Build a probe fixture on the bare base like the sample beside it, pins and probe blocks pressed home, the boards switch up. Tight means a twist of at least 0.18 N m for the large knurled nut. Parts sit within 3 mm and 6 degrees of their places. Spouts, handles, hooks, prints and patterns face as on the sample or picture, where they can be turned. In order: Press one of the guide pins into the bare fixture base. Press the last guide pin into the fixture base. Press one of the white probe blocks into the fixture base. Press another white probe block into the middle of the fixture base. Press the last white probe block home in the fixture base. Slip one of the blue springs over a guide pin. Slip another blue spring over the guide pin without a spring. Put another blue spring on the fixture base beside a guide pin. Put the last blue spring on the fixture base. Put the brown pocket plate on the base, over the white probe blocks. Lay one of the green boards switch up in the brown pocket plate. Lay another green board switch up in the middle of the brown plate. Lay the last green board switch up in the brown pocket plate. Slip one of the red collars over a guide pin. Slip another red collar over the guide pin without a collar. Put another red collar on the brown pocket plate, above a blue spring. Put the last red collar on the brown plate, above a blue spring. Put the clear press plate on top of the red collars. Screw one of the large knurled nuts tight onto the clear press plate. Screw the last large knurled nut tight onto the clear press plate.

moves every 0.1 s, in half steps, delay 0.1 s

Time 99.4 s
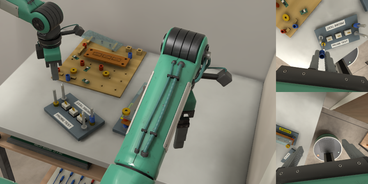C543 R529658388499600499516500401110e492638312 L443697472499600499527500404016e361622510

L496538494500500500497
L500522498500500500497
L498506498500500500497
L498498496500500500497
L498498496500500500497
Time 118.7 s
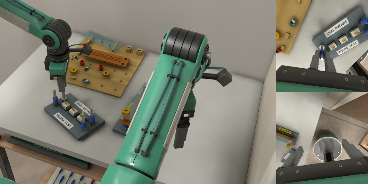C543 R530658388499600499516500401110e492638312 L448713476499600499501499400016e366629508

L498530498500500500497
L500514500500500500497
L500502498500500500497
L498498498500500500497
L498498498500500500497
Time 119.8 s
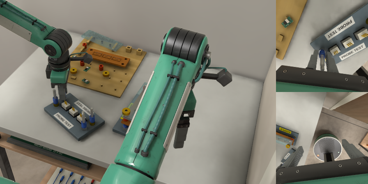C543 R530658389499600499516500401110e492638312 L447721476499600499501499400023e366633505

hold
L500474498
L500448498
L498426498
L500416502500502500540
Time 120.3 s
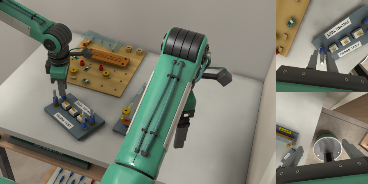C543 R530658389499600499516500401110e492638312 L448713476499600499501499400023e366630507

L514430531500508500540
L530456566500512500539
L542490594500516500500
L549514609500518500500
L549526615500518500500e534512504
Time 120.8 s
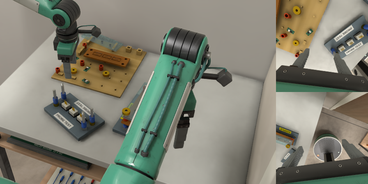C543 R530658388499600499516500401110e492638312 L455702492499600499491499400071e370618516

L549528615500518498500e538522498
L549526613502520498500e544528495
L549526613502520498500
L549530609502520500500
L544530602502520500500
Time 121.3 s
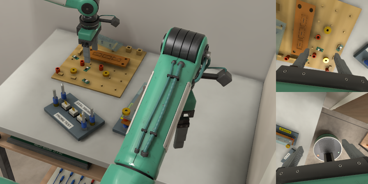C543 R529658388499600499516500401110e492638312 L469710523499600499474499404071e380623516

L533530576502514500500
L519528545
L507516518502502498500
hold
L498498496
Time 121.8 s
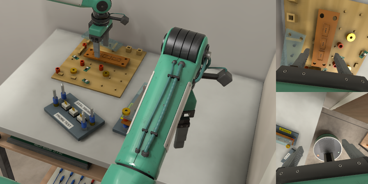C543 R530658389499600499516500401110e492638312 L476717538500600499465499406071e392629513

hold
L498502498
L498518498
L498534498
L498534498
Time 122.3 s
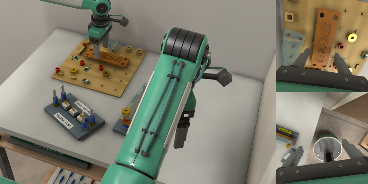C543 R530658388499600499516500401110e492638312 L476720537500600499465499406071e392630512

L498524498
L498512496500500502500
L498502498
hold
L498498498500500500460
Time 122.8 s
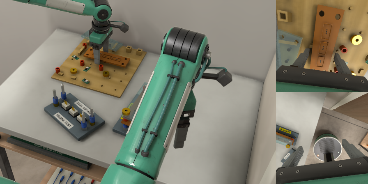C543 R530658389499600499516500401110e492638312 L476725537499600499465499406071e394634510

L498498498500500500460
L498496498500500498460
L498496498500500498490
L498496498502500500490
L500496498502500500490
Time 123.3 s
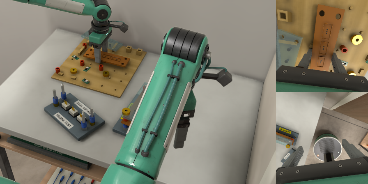C543 R530658389499600499516500401110e492638312 L476725538500600499465499406054e394634510

L500496498500500500500
hold
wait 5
L498494498
hold
hold
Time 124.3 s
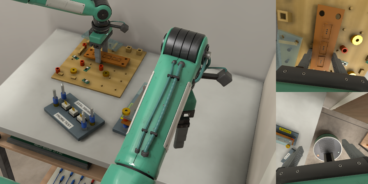C543 R530658389499600499516500401110e492638312 L476725538499600499465499406054e394634510

hold
L498474496
L495454486500502500500
L485448451500510500500
L475454411500516500500
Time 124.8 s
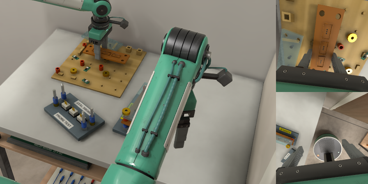C543 R530658389499600499516500401110e492638312 L476720537499600499465499406054e392631512

L467460390500518500500
L467464382498518500500
L467466378498518500500
L465466380498518500500
L465466380498518500500
